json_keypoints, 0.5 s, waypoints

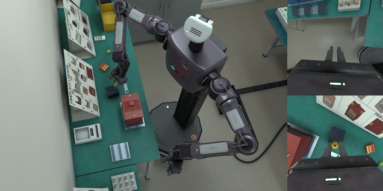R 367 -315 133, 31 -9 -95, 10 -99 13, 24. L 451 359 156, 37 13 -92, -42 -86 -29, 13. Base. Camera 780 498 1748, -28 -35 -89, -80 60 2
{"right": {"points": [330.1, -304.4, 246.5, 364.7, -293.9, 130.0, 369.2, -337.1, 135.7]}, "left": {"points": [406.1, 342.8, 266.3, 443.7, 344.6, 151.2, 457.5, 373.1, 160.9]}, "base": [0.0, 0.0, 0.000]}

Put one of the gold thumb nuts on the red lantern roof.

{"right": {"points": [329.2, -233.7, 291.7, 341.8, -226.7, 172.1, 355.0, -242.0, 174.3]}, "left": {"points": [405.9, 342.8, 266.3, 443.5, 344.5, 151.2, 457.3, 373.1, 160.9]}, "base": [-0.1, -0.1, 0.000]}
